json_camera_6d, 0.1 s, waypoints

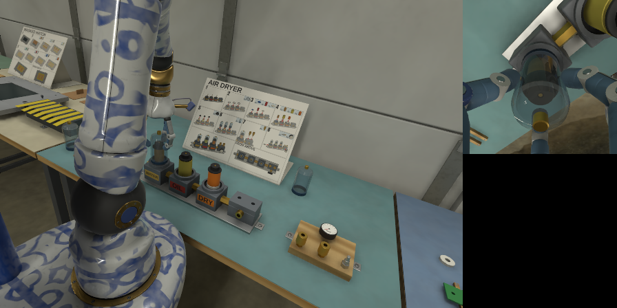R -218 -37 775, -13 87 48, -21 45 -87, 45, tips 0 -29 146, 27 15 146, -27 16 147. Base. Camera 510, 13 -87 -48
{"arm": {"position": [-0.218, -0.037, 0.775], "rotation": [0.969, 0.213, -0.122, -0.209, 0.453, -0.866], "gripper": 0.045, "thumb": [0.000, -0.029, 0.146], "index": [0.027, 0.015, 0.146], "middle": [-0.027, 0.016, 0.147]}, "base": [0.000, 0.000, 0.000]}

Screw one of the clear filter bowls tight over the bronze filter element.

{"arm": {"position": [-0.218, -0.037, 0.775], "rotation": [0.963, 0.225, -0.145, -0.234, 0.448, -0.863], "gripper": 0.030, "thumb": [0.000, -0.009, 0.138], "index": [0.003, 0.001, 0.134], "middle": [-0.001, 0.000, 0.134]}, "base": [0.000, 0.000, 0.000]}
